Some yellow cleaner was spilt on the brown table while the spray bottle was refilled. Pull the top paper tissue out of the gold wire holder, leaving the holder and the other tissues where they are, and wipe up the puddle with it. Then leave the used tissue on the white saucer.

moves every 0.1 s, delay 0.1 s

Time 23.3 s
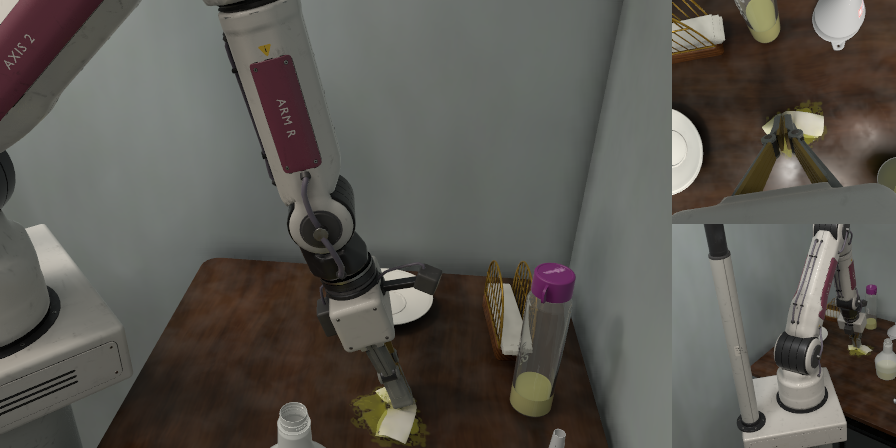C530 R521649404534594500501500400002

R518501500
R519500499
R518501499
R518501500
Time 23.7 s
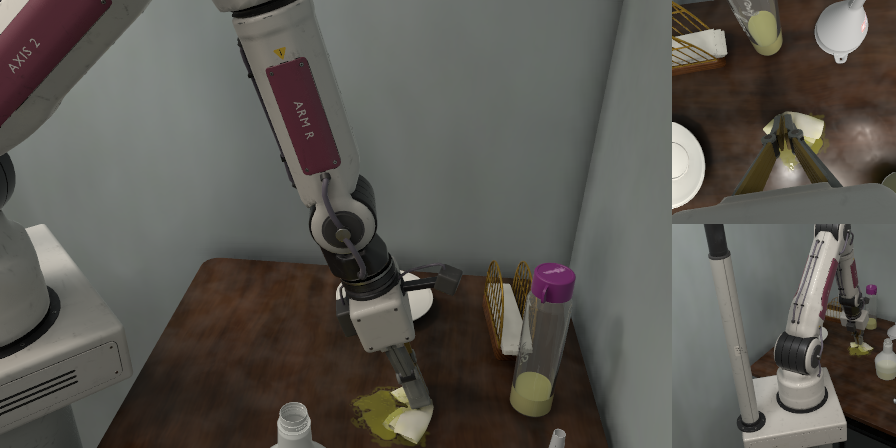C530 R527649404534594500501500400002

R513501500
hold
hold
hold
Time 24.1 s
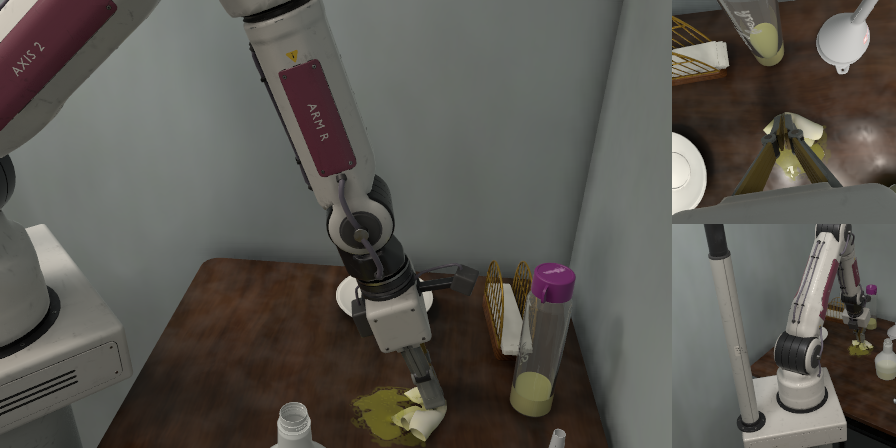C530 R530649404534594500501500400002

hold
R496501497
R491501494500501500500
R487501491500502500500
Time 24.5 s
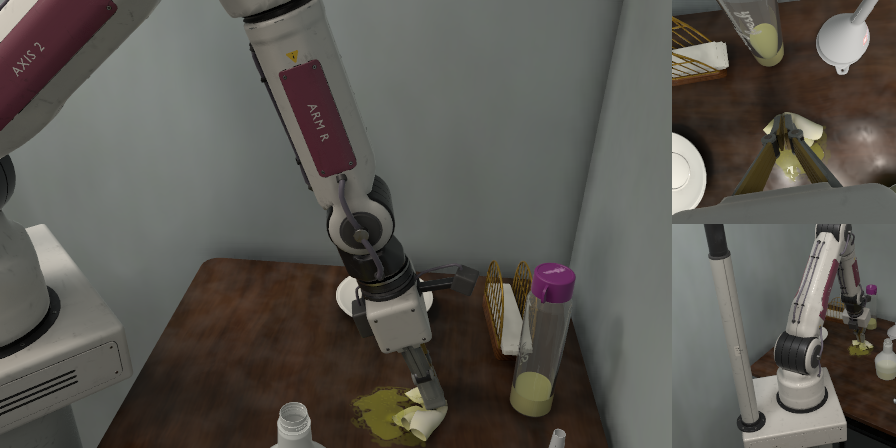C530 R530649404534594500501500400002

R485501489500503500500
R485502489
R485502488500502500500
R485501489500502500500
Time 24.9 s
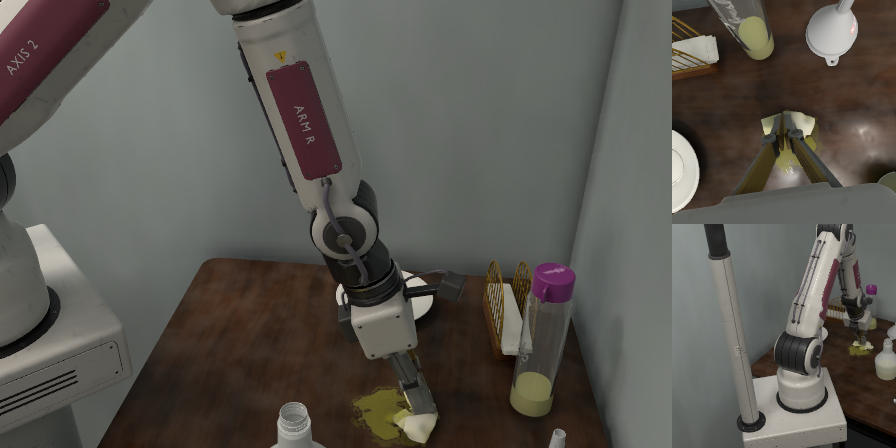C530 R525649401535594499498500400002

R484501489500503501500
R484501490
R484501492
R483501495500501500500
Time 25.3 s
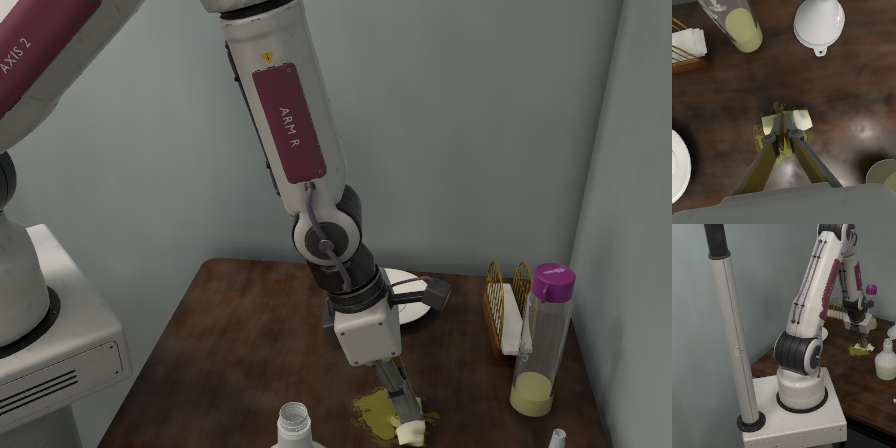C530 R521649398534594499495500400002

R482501498
R481501499
R481501500
R481501500
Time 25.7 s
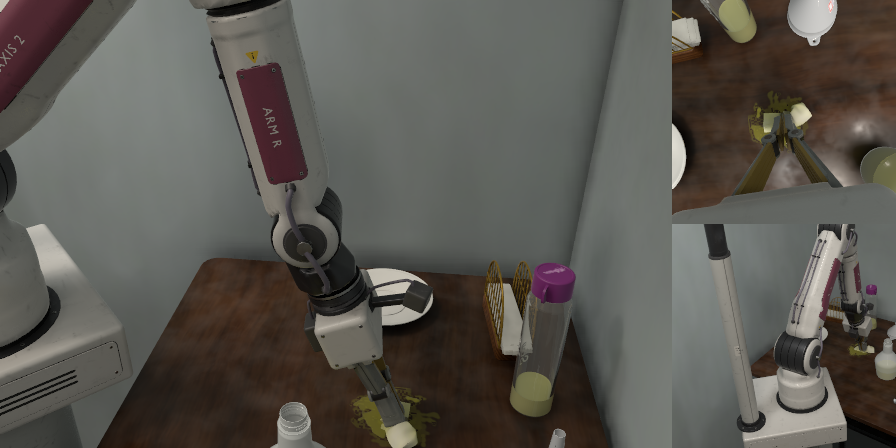C530 R516649397535594498495500400002

R481501500
R481501500
R482501500
R481501500
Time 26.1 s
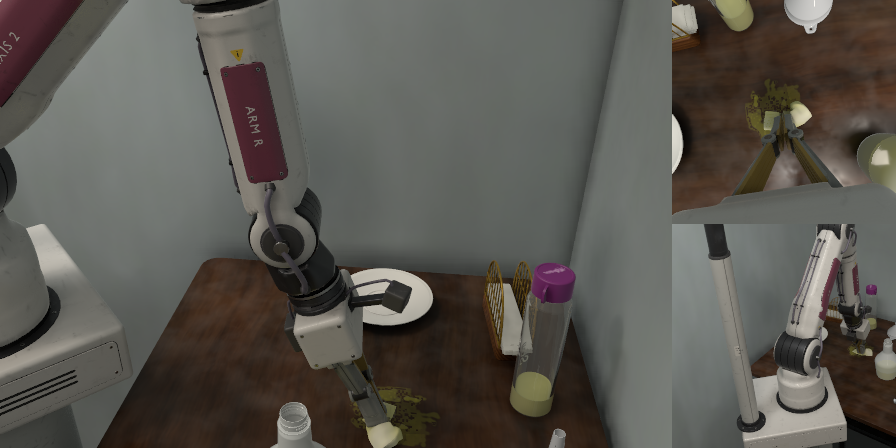C530 R511649397535594498495500400002

R481501500
R481501501
R483501501
R491501505
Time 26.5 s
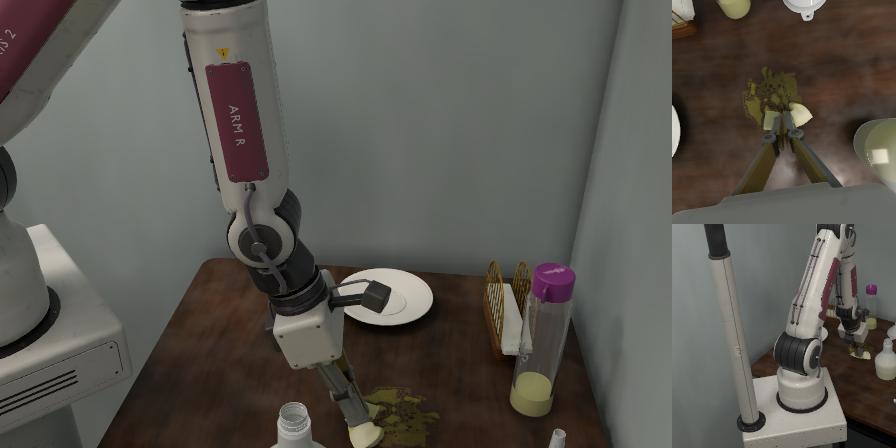C530 R505649397535594498495500400002

R499501508500498501500
R507501511500497501500
R511501513500497500500
R513501514500497500500
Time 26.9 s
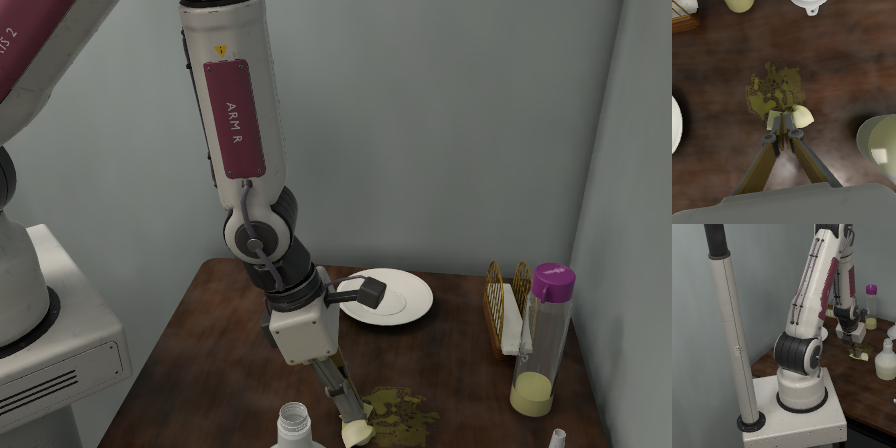C530 R505650400534594499497500400002

R514501514500497500500
R513501513500496500500
R514501513
R514501512500497499500
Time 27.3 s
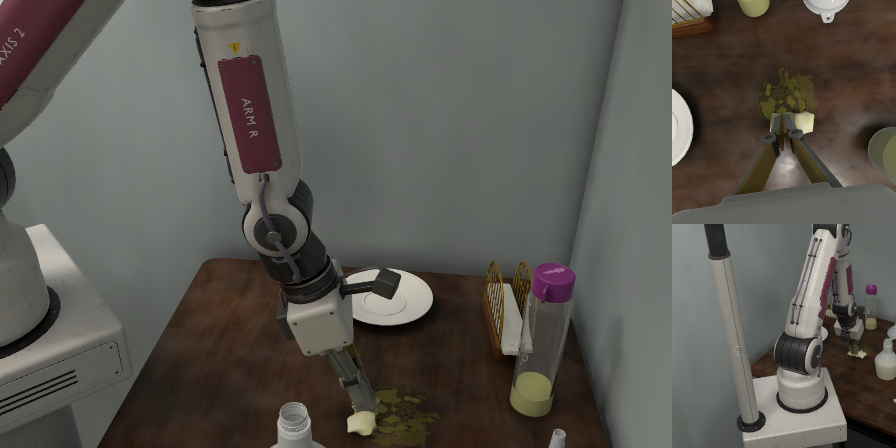C530 R509650404534594500500500400002

R515501511500497499500
R516501508
R517501505
R519500502
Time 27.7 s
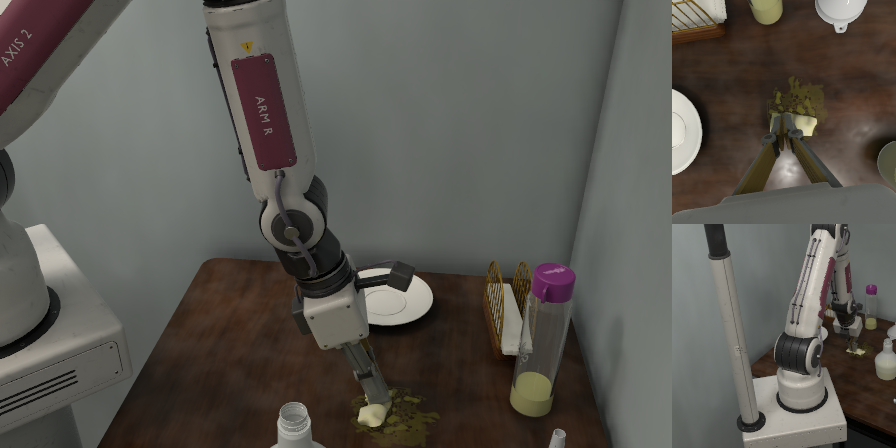C530 R514650406534594500503499400002

R519501501501500500500
R520500500
R519501500
R519501499
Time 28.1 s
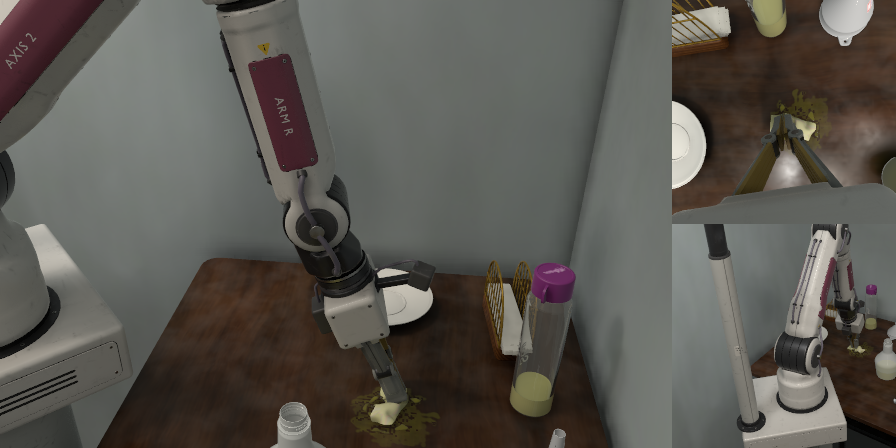C530 R519649407534594501503500400002

R518501499
R518500499
R519500500
R519501500
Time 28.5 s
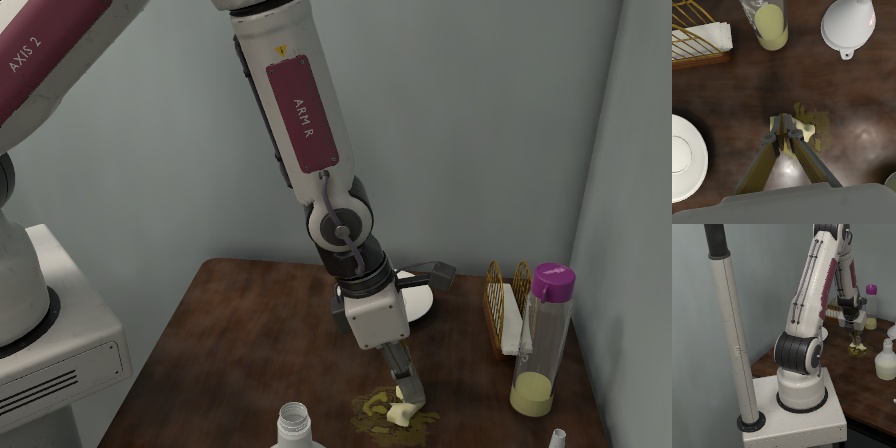C530 R525650406534594501503500400002

R518501500
R513501500
hold
hold
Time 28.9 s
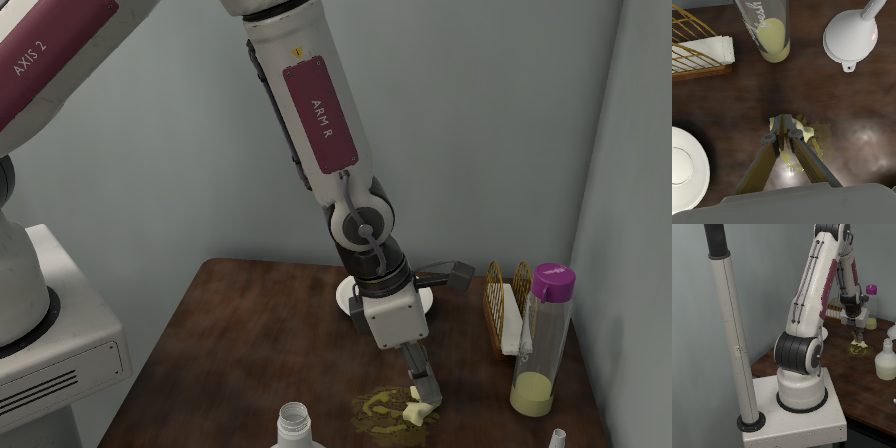C530 R530650406534594501503500400002

hold
R501500500500500500500
hold
hold
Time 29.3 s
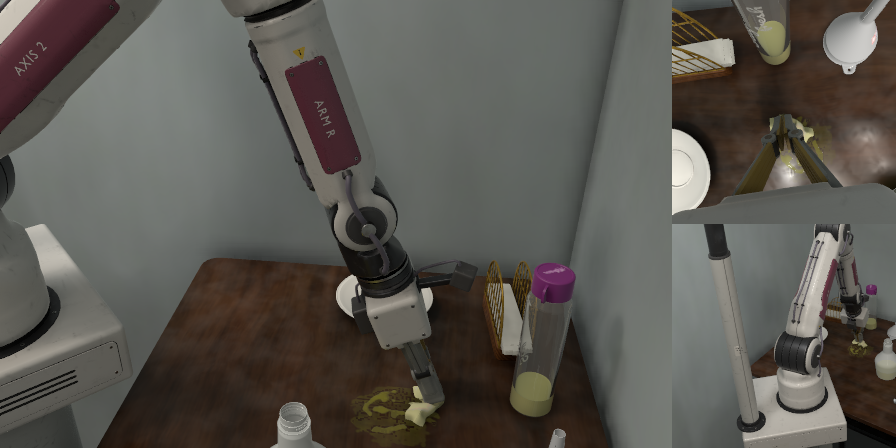C530 R530650406534594501502500400002

hold
R495501502
R489501504500499500500
R485502506
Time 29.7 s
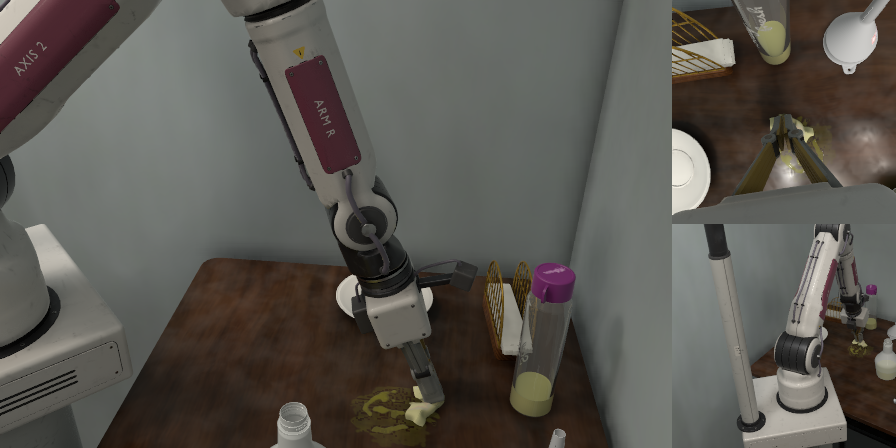C530 R529650407534594501503500400002

R483501507500498500500
R482502507
R481501507
R481501506500499500500
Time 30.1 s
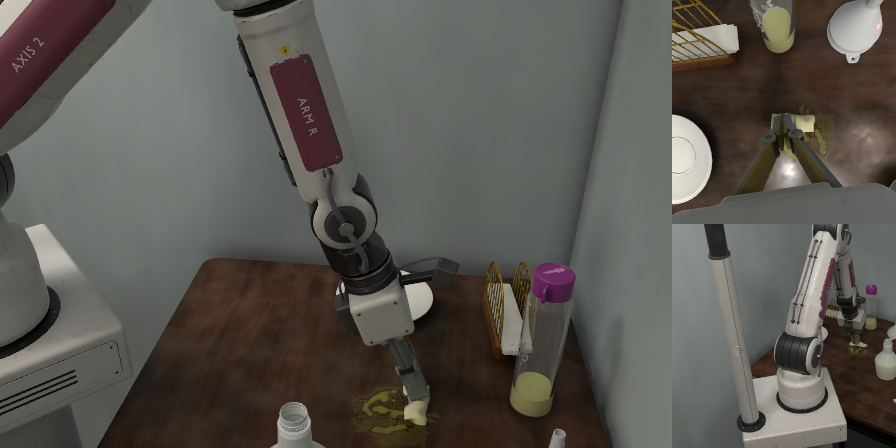C530 R524650409534594502504500400002

R481501505
R482501502
R482501499
R482501496
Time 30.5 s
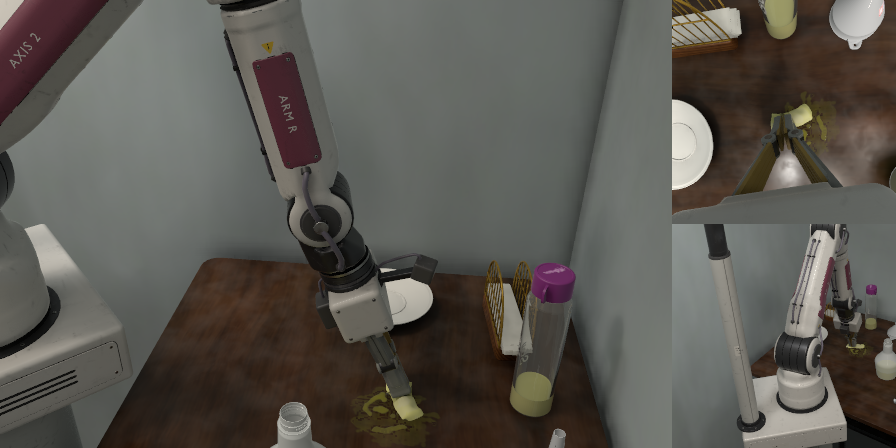C530 R519650410535594502505500400002

R482501494500501501500
R483501492
R484501490500502500500
R485501488500503500500
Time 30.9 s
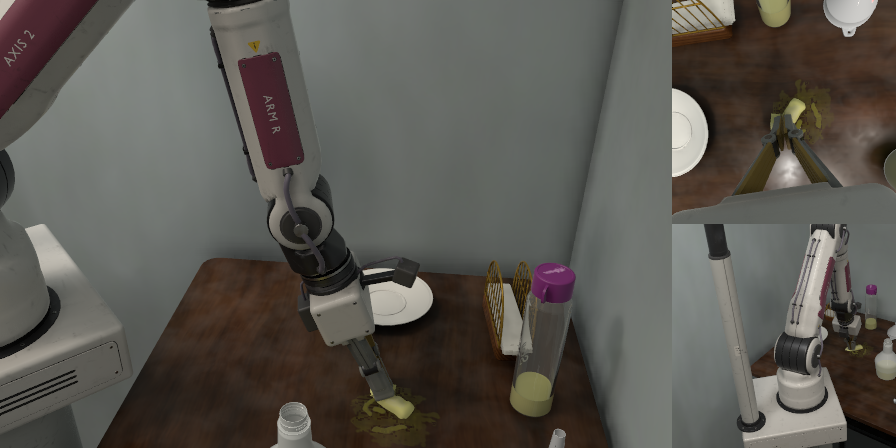C530 R513650408534594502504500400002

R485501487500504500500
R486501486
R486501486500503501500
R489501487500503501500
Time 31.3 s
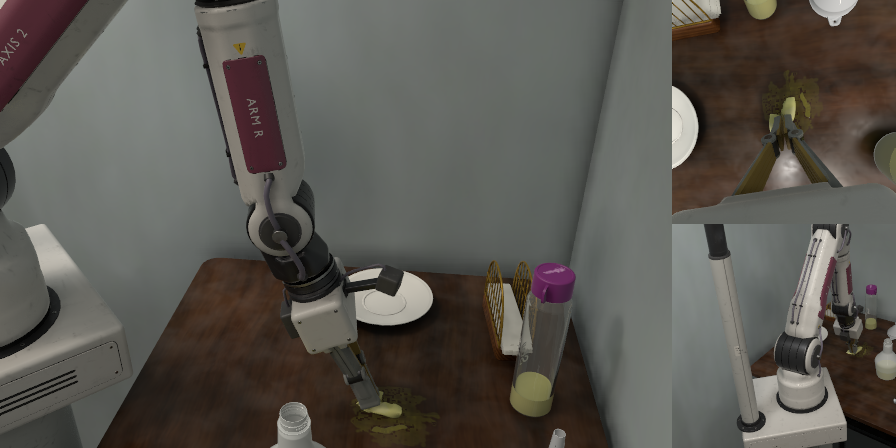C530 R509650404535594501501500400002

R493501489500503501500
R501501494499502500500
R509501498
R515501501499500500500
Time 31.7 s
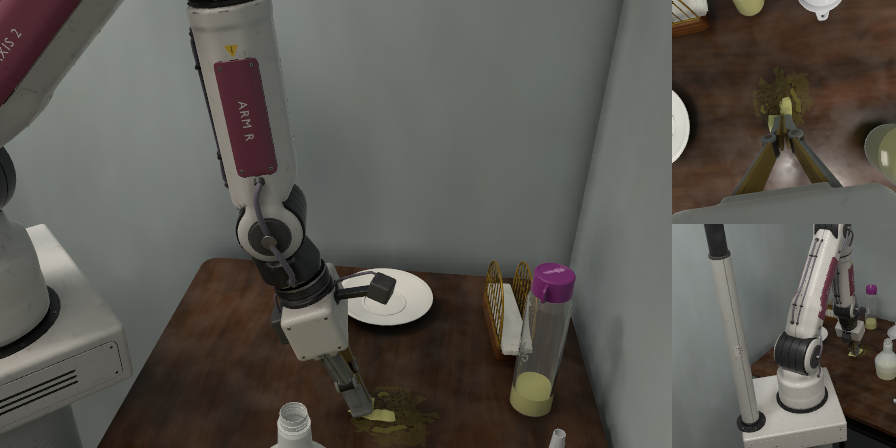C530 R508650401534594499498500400002

R518501503
R519501503
R520501501
R520501499
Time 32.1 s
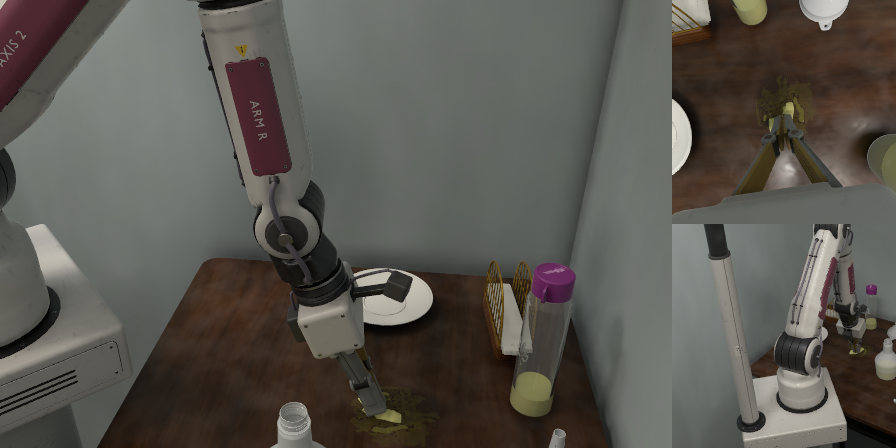C530 R513650402534594499498500400002

R521501498
R521501497
R520501496
R519501494500501499500
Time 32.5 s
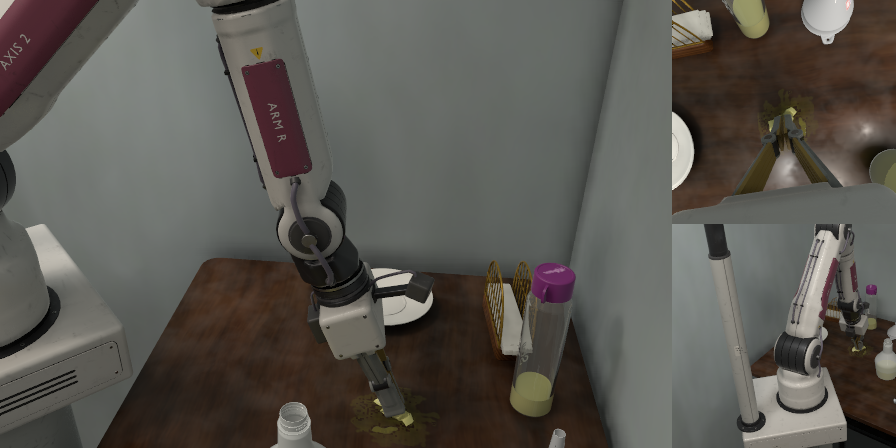C530 R519650401534594499498500400002

R517501492500502499500
R516501489500503499500
R515501487500503500500
R511501488500503500500
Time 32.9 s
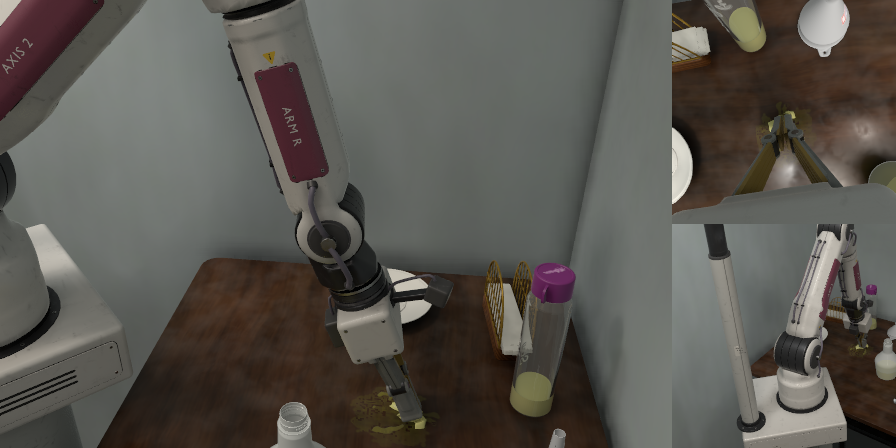C530 R524650398534594499496500400002

R505501489
R497501492
R490501494500501499500
R485501495
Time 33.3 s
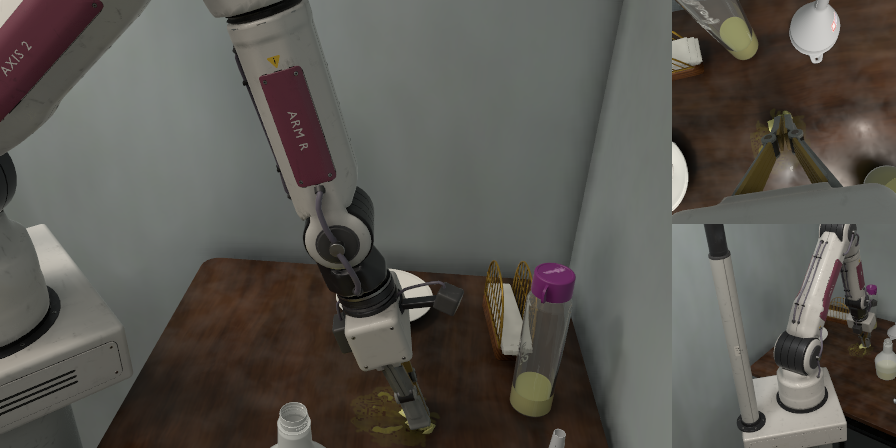C530 R524650396534594498494500400002

R482501496500501500500
R481501496
R481501496500502501500
R481501497
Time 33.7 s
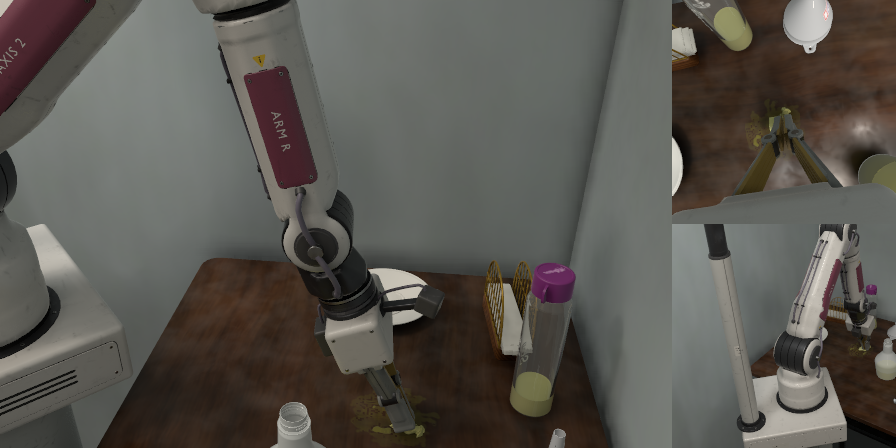C530 R518650395535594498493500400002

R481501497
R481501499
R481501499
R481501501
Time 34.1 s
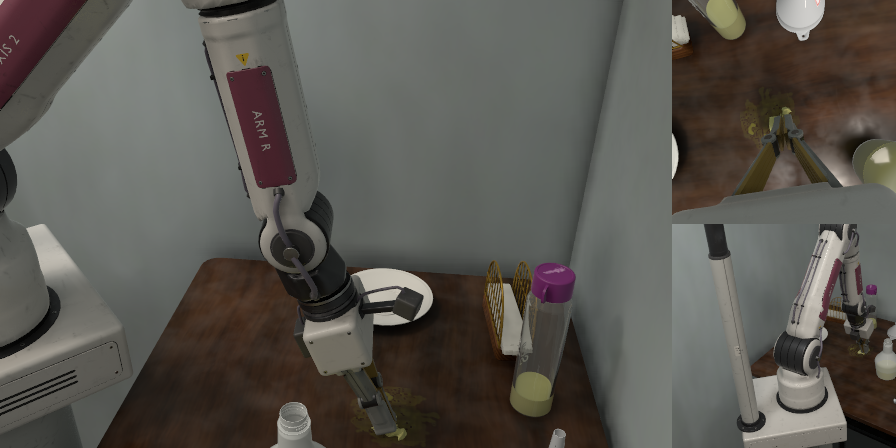C530 R513650394534594497492500400002

R482501501
R486501501
hold
hold
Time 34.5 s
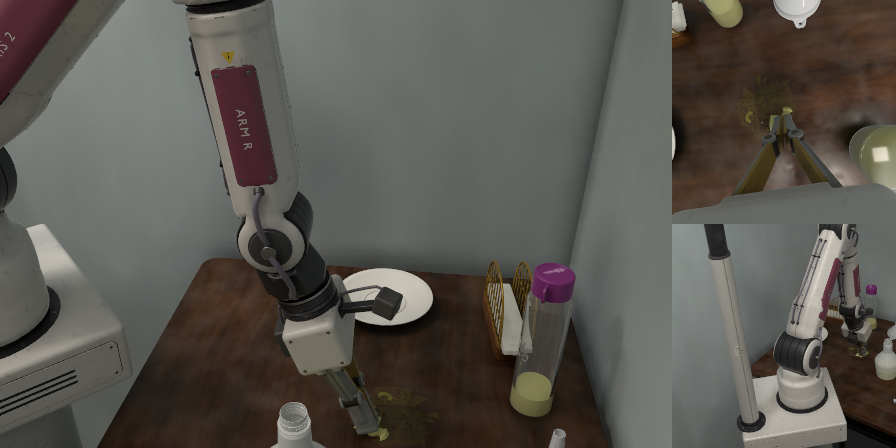C530 R508650394534594497492500400002

hold
hold
hold
R494501500
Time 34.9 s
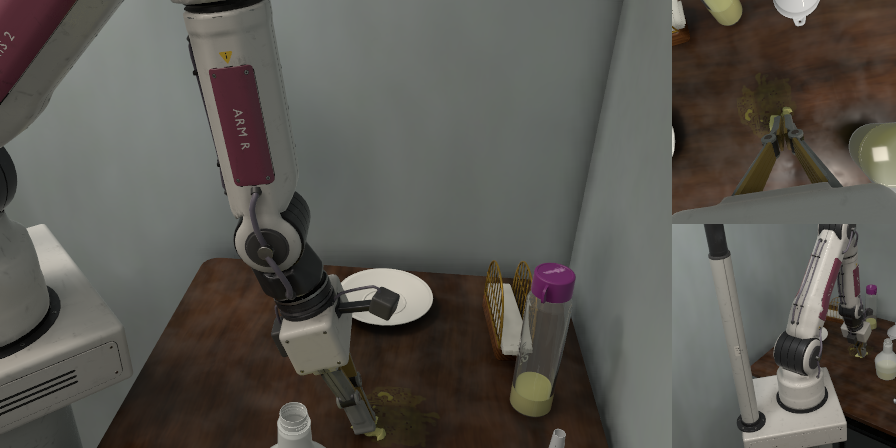C530 R508650394534594497492500400002

R489501501
R489501501
hold
hold
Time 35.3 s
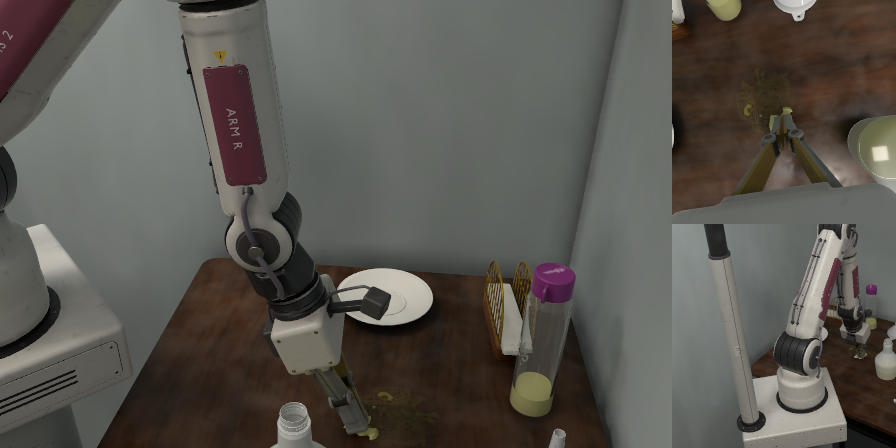C530 R505650395534594497492500400002

hold
hold
hold
hold
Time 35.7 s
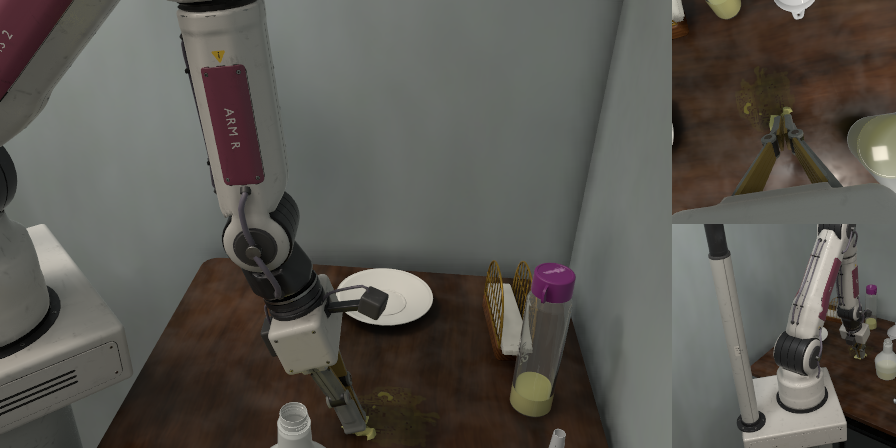C530 R505650395534594497492500400002

hold
R502501503500499500500
R505501506
R507501510500498500500
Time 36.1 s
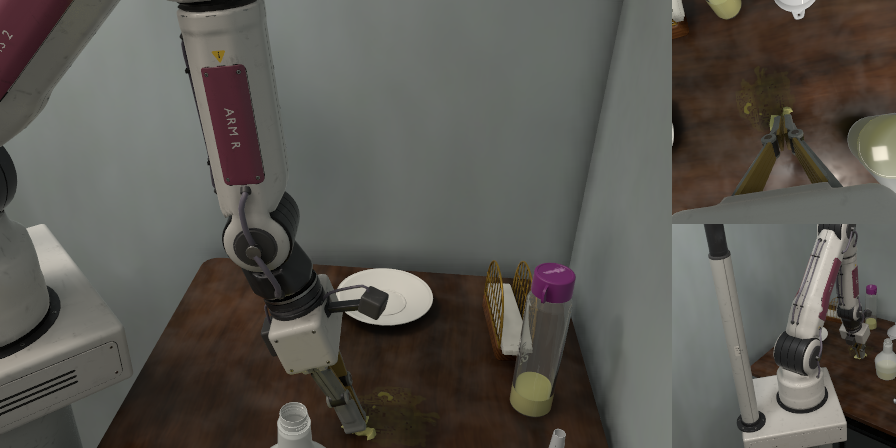C530 R505650395534594497493500400002

R509501511500497500500
R510501512500497500500
R510501512500497500500
R510501512500497500500
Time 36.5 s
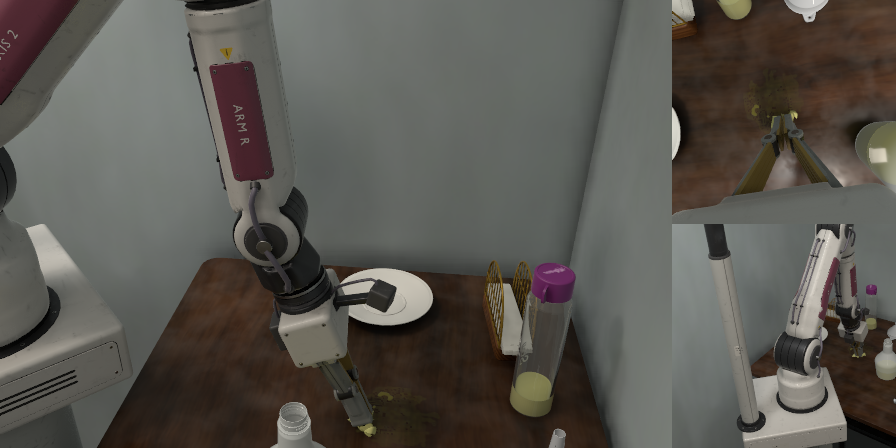C530 R508650399534594498496500400002

R510501512501497500500
R510501511501497500500
R510501511501497499500
R510501512500497499500
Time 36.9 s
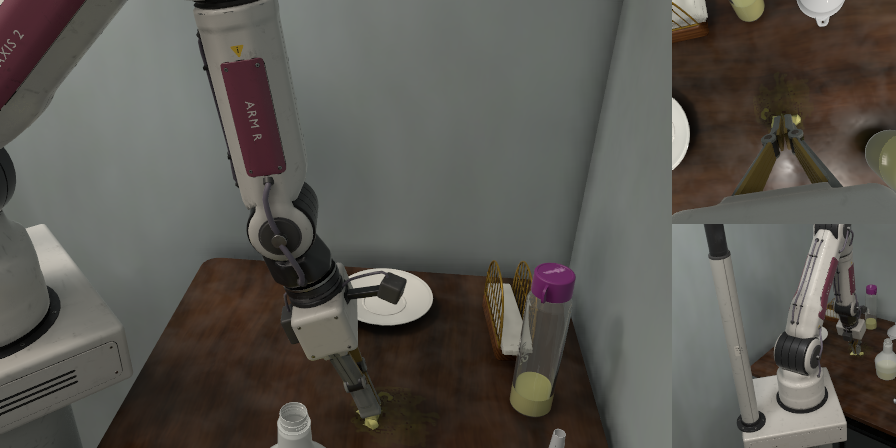C530 R511650402534594500499500400002

R510501512500497499500
R510501512500497500500
R510501512500497500500
R509501513500497500500
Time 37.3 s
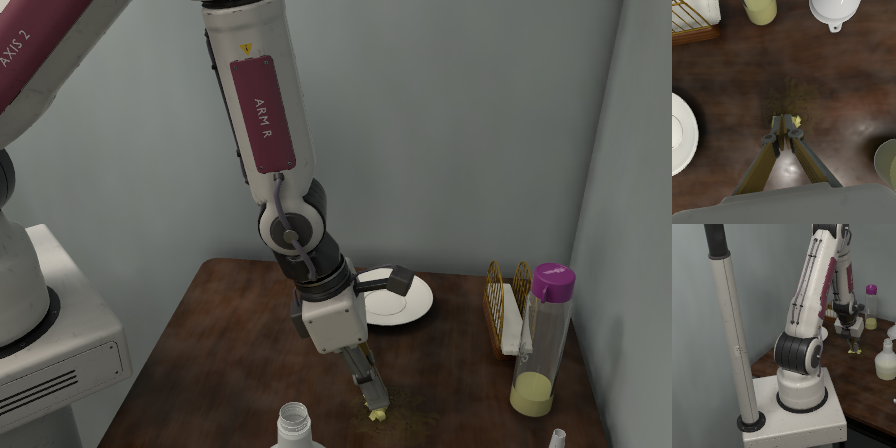C530 R513650405534594500502500400002

R507501514500497500500
R505501514500497500500
R505501514501497500500
R505501514501496500500
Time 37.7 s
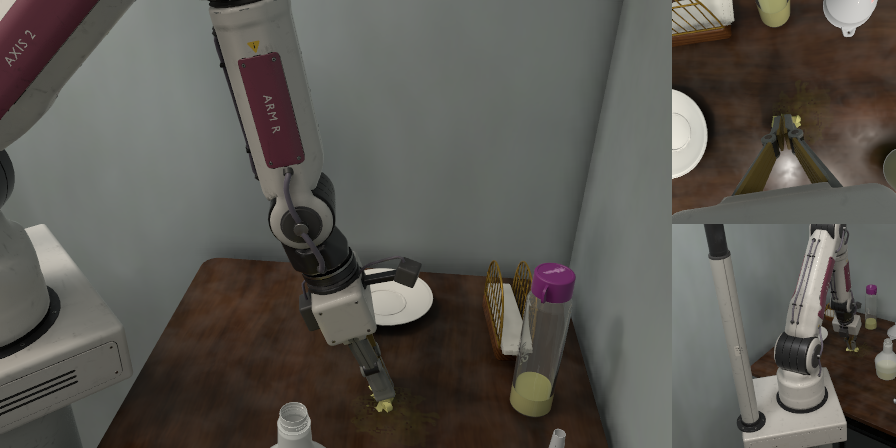C530 R515650409534594501505500400002

R505501515
R504501515500496499500
R504501514
R503501511500497500500
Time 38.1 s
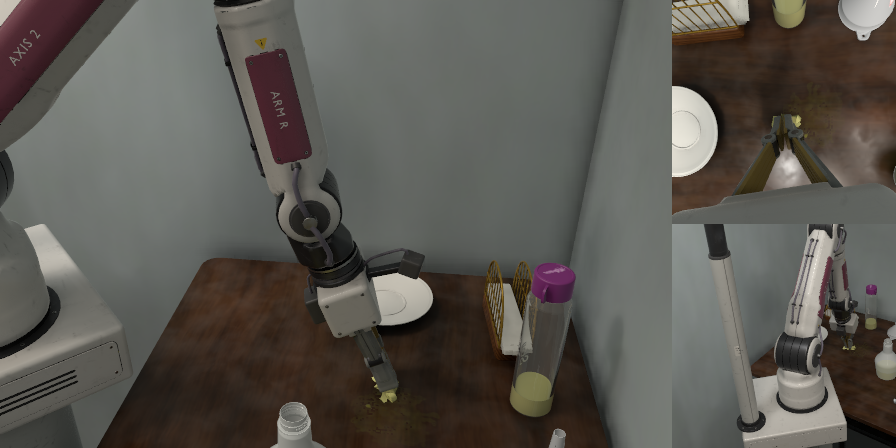C530 R516650413534594503508500400002

hold
hold
hold
hold
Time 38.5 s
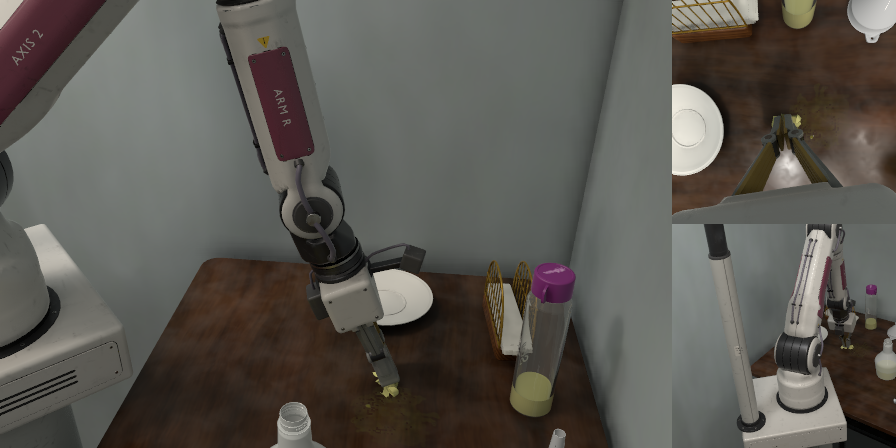C530 R517650415534594503510500401002

hold
hold
hold
R500501500
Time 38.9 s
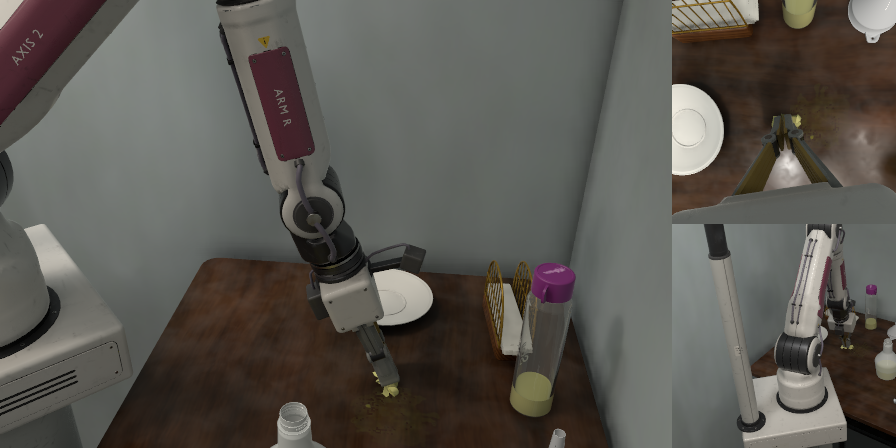C530 R517650415534594503510500401002

R498501496500501500500
R495501492500502500500
R492501488500503500500
R491501486500503500500
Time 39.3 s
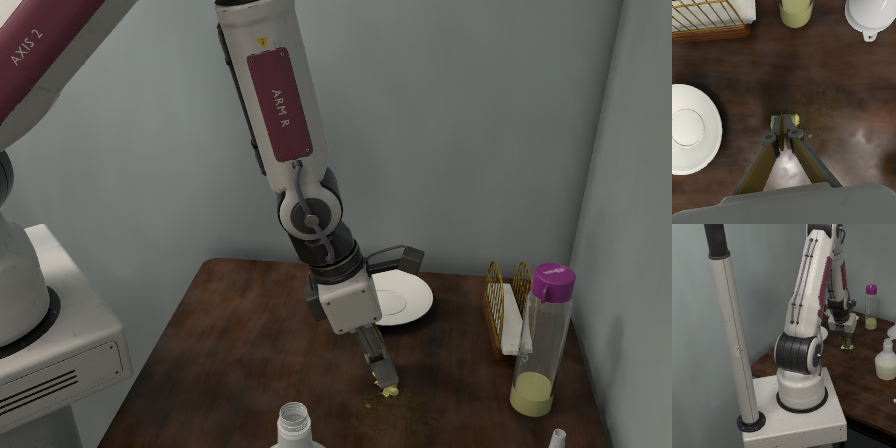C530 R516650413534594503508500400002

R490501485500503500500
R491501485500503500500
R490501485500504500500
R491501485500504500500
